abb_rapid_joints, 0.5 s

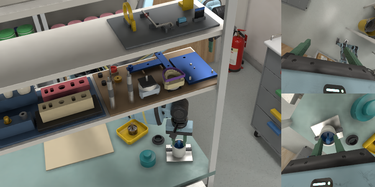R joints 131 21 -90 56 -83 99 -90, 651 -186 85, -1 0 -100, -81 -59 1, 36. L joints 36 109 14 110 115 -100 24, 377 466 165, 0 0 -100, 0 -100 0, 110. Torso joints 356. Base. Camera 1254 -899 1161, -58 50 -64, 69 72 -7
T_ROB_R: MoveAbsJ [131.2,20.7,-90.2,56.2,-83.2,98.7,-90.3], vmax, fine, tool0;
T_ROB_R: g_MoveTo 35.5;
T_ROB_L: MoveAbsJ [35.9,109.4,13.6,110.3,115.1,-100.1,24.0], vmax, fine, tool0;
T_ROB_L: g_MoveTo 110.0;
Set_torso [355.6];
Set_base [0.0,0.0,0.0];

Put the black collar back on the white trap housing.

T_ROB_R: MoveAbsJ [134.1,28.3,-87.8,72.7,-80.5,101.8,-80.7], vmax, fine, tool0;
T_ROB_R: g_MoveTo 57.5;
